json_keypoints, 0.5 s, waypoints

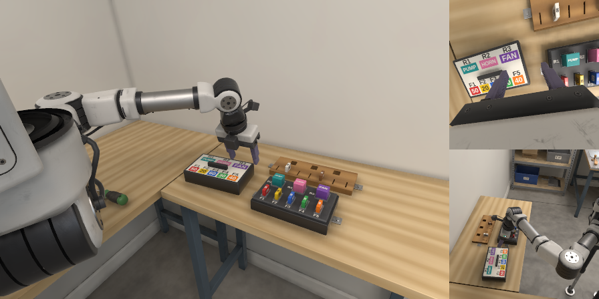R 758 49 110, 32 1 -95, 3 -100 0, 68. Camera 185 -286 496, 72 51 -47, 54 -84 -8
{"arm": {"points": [719.6, 47.0, 223.1, 757.1, 92.6, 109.8, 759.8, 4.6, 109.4]}}

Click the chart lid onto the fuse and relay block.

{"arm": {"points": [717.7, 141.1, 215.4, 751.5, 200.3, 101.9, 759.8, 88.9, 101.3]}}
